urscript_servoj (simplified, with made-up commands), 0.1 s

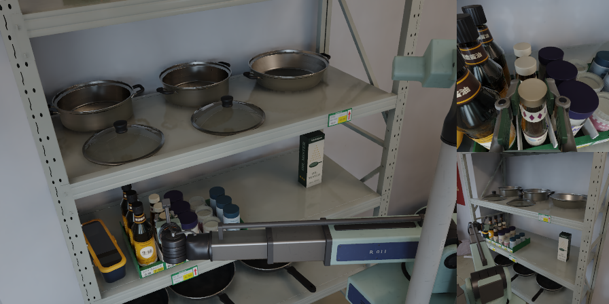R joints -64 90 132 132 -74 -75 86, 585 610 174, 95 -18 -27, -18 -98 0, 34. Torso joints 627. Base. Camera -533 889 1075, 78 -36 -51, -44 -89 -5
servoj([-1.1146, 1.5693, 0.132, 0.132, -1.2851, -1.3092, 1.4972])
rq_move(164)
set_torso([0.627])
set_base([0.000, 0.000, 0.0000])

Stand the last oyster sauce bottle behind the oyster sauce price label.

rq_move(135)
